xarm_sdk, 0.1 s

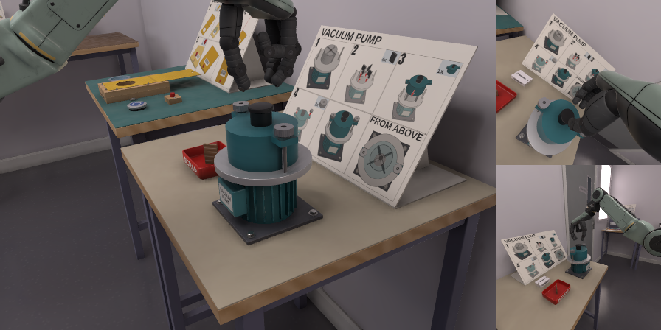R 668 -152 251, 0 -1 -100, 100 -1 0, 34, tips 19 30 149, 31 83 150, 8 83 150, -13 48 79. Base. Camera 344 -696 405, 43 79 -44, 86 -50 -6
arm.set_servo_cartesian([667.7, -152.2, 251.2, 180.0, 0.5, 89.2])
arm.set_gripper_position(251)
arm.move_thumb(19.2, 29.8, 148.7)
arm.move_index(30.5, 83.0, 150.3)
arm.move_middle(8.1, 83.0, 150.2)
arm.move_ring(-13.3, 48.3, 79.4)
base.move(0.0, 0.0, 0.0)

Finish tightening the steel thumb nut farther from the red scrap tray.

arm.set_servo_cartesian([667.2, -169.1, 248.1, 180.3, 0.1, 106.7])
arm.set_gripper_position(255)
arm.move_thumb(18.7, 29.5, 149.0)
arm.move_index(30.5, 82.9, 150.3)
arm.move_middle(8.2, 82.5, 150.3)
arm.move_ring(-13.4, 48.3, 79.5)
